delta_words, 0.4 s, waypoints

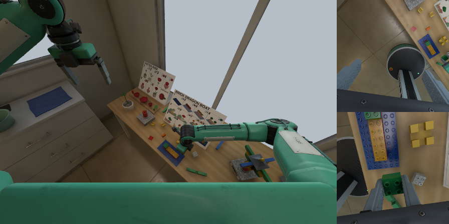R 96 696 266, 1 100 0, 62 0 79, 31. L -286 249 358, 0 100 0, 100 0 0, 110. Base. Camera 826, 0 77 64, 100 0 0

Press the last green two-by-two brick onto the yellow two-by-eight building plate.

R left 43 down 49 near 2 cw 4 close 31 L left 1 tipaway 0 B500500500
